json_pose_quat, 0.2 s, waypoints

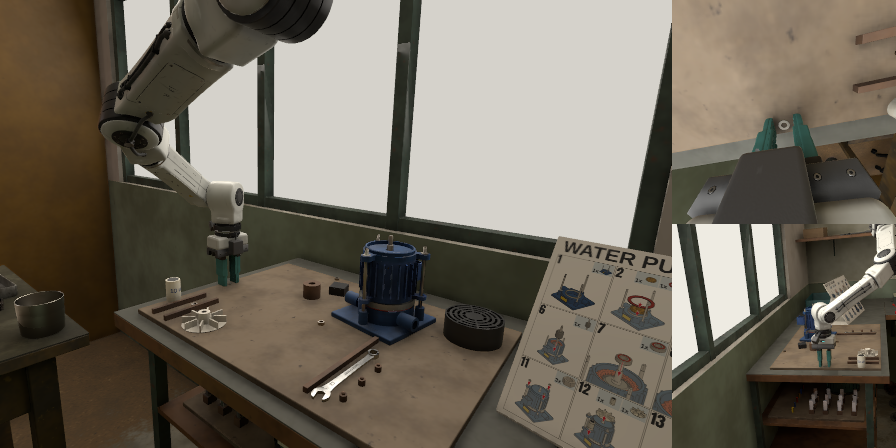R 442 497 25, 0 0 -100, -96 -27 0, 26. Base. Camera 114 -444 378, 57 80 -20, 82 -58 4
{"arm": {"position": [0.442, 0.497, 0.025], "rotation": [0.002, -0.795, 0.606, -0.001], "gripper": 0.026}, "base": [0.000, 0.000, 0.000]}

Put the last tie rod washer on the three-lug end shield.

{"arm": {"position": [0.442, 0.498, 0.024], "gripper": 0.000}}
